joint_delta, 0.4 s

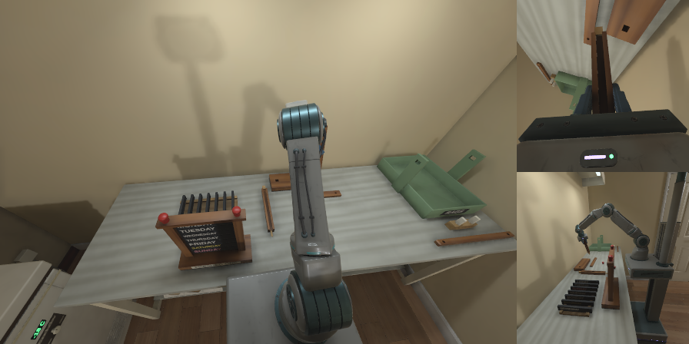R joints -1 43 -19 80 -33 56 75, 641 -256 268, -4 -64 -76, 93 26 -26, 32. Torso joints 605. Base. Camera 4 139 800, 70 -10 -71, -14 -99 0

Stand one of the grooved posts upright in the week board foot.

R510557479456520470662468 B500500500
